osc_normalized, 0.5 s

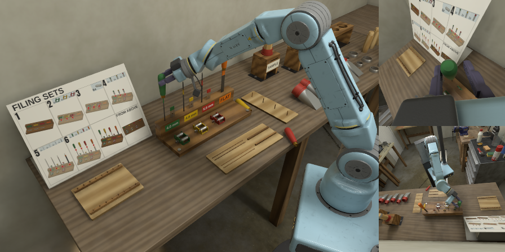R 713 -47 260, 79 37 -50, 42 -91 1, 39. Camera 260 765 819, 31 -71 -63, -92 -39 -1

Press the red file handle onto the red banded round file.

[-0.029, 0.027, 0.007, 0.000, 0.000, 0.000, -0.07]
